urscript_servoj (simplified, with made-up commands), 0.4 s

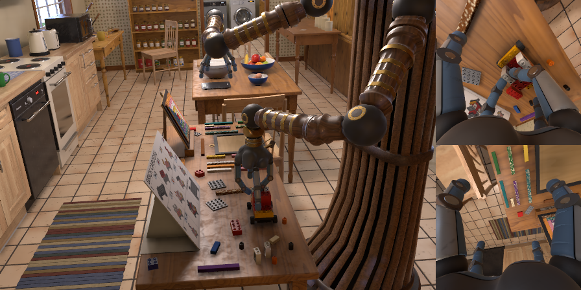R joints 29 66 79 95 -66 -102 -129, 259 -852 1074, 0 0 -100, 98 18 0, 195, tips 0 -110 179, 109 0 179, 0 109 179, -109 0 179. L joints 35 57 -109 106 52 -84 57, 522 27 850, 1 0 -100, -93 36 -1, 14, tips 0 16 178, 115 0 177, 0 -18 178, -115 0 177. Torso joints 483. Base. Camera 1150 1199 1598, -36 -85 -39, -91 41 -4
right: servoj([0.5048, 1.1540, 1.3772, 1.6650, -1.1594, -1.7832, -2.2602])
right: rq_move(0)
right: set_thumb([0.000, -0.110, 0.179])
right: set_index([0.109, 0.000, 0.179])
right: set_middle([0.000, 0.109, 0.179])
right: set_ring([-0.109, 0.000, 0.179])
left: servoj([0.6178, 0.9911, -1.9013, 1.8513, 0.9098, -1.4599, 0.9975])
left: rq_move(236)
left: set_thumb([0.000, 0.016, 0.178])
left: set_index([0.115, 0.000, 0.177])
left: set_middle([0.000, -0.018, 0.178])
left: set_ring([-0.115, 0.000, 0.177])
set_torso([0.483])
set_base([0.000, 0.000, 0.0000])

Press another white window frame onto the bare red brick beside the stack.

left: servoj([0.6175, 0.9919, -1.8995, 1.8522, 0.9110, -1.4615, 0.9975])
left: rq_move(231)
left: set_thumb([0.000, 0.020, 0.179])
left: set_index([0.131, 0.000, 0.169])
left: set_middle([0.000, -0.020, 0.179])
left: set_ring([-0.131, 0.000, 0.168])
set_base([0.000, 0.000, -0.0004])
